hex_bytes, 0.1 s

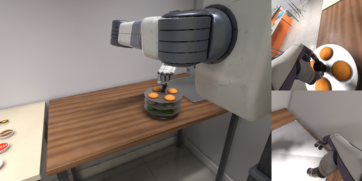R 368 329 1061, 0 100 0, 82 0 58, 66, tips 15 6 124, 24 87 126, 6 87 125, -10 40 66, -21 39 59. L 132 332 772, 1 100 0, 57 0 82, 16, tips 16 -25 124, 17 -68 126, 7 -45 63, -10 -43 55, -22 -42 51. Base. Camera 484, -1 42 91, 100 3 0

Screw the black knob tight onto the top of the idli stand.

8008008008008008004FB8008008008008008008008008008008008008008008008077FD8047FC7FD5AECC87FF8208017F67D97FD800800800800800800800800800800800800
